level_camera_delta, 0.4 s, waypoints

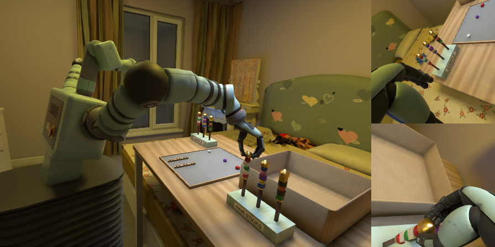R 216 235 600, -1 100 0, 96 1 -27, 19, tips 13 24 104, 18 55 105, 3 54 104. L -238 132 1265, 0 100 0, -100 0 -4, 81, tips 13 10 103, 18 -89 104, 3 -90 105. Base. Camera 1209, 1 23 97, 100 -5 0

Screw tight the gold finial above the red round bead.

R501499499499581499486t500502500i500498500m500499500 L501500500 B500500500
